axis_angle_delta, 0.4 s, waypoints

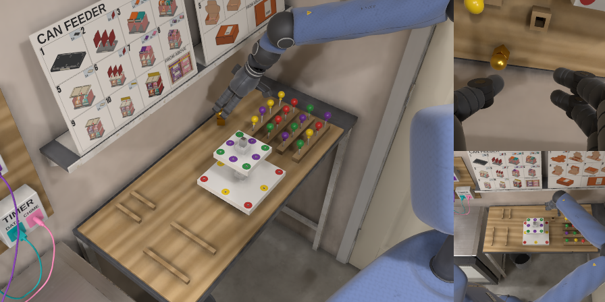R 899 -34 180, 37 26 -89, -59 81 0, 59, tips 0 -43 177, 15 38 178, -15 39 178. Base. Camera -127 400 1091, 65 -27 -71, -38 -93 1

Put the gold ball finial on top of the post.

position: 8.2 -1.7 -4.9; rotation: 0.56 -0.72 0.41 4.8; gripper: 4.0; thumb: 0.0 0.9 -0.1; index: 0.0 -0.6 -0.1; middle: 0.0 -0.7 -0.1
base: 0.0 0.0 0.0
